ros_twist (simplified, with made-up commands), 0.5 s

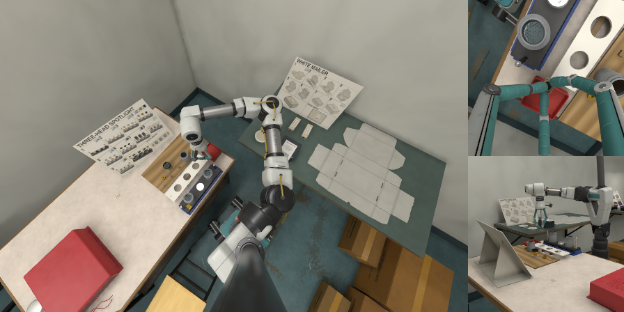R 473 -150 144, -5 0 -100, 98 17 -4, 7, tips 0 -4 197, 14 5 198, -10 2 199. Base. Camera 131 -46 987, 25 -25 -93, -70 -71 0

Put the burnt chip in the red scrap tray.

twist: {linear: {x: 0.061, y: -0.092, z: -0.147}, angular: {x: 0.00, y: 0.00, z: 0.00}}
gripper: {position: 0.000}
thumb: {thumb_x: 0.000, thumb_y: 0.000, thumb_z: 0.000}
index: {index_x: 0.000, index_y: 0.000, index_z: 0.000}
middle: {middle_x: 0.000, middle_y: 0.000, middle_z: 0.000}
cmd_vel: {linear: {x: 0.000, y: 0.000}, angular: {z: 0.000}}
